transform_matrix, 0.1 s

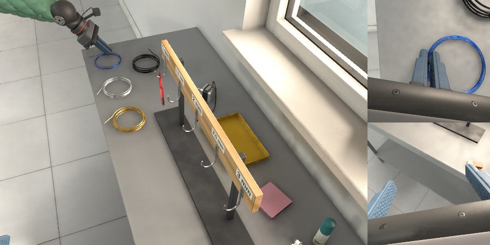R 670 -174 222, 52 59 -62, 82 -54 17, 110. L 705 715 16, 62 -1 -78, -2 -100 0, 6. Base. Camera 906 -415 755, 6 70 -72, 100 -8 0
right matrix: 0.229 0.824 0.519 0.670 0.598 -0.540 0.592 -0.174 0.768 0.175 -0.616 0.222; gripper: 0.110
left matrix: 0.784 -0.022 0.621 0.705 -0.017 -1.000 -0.014 0.715 0.621 0.001 -0.784 0.016; gripper: 0.006
base: 0.000 0.000 0.000

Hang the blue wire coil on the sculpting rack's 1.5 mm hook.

left matrix: 0.784 -0.022 0.620 0.705 -0.016 -1.000 -0.015 0.715 0.620 0.002 -0.785 0.013; gripper: 0.003
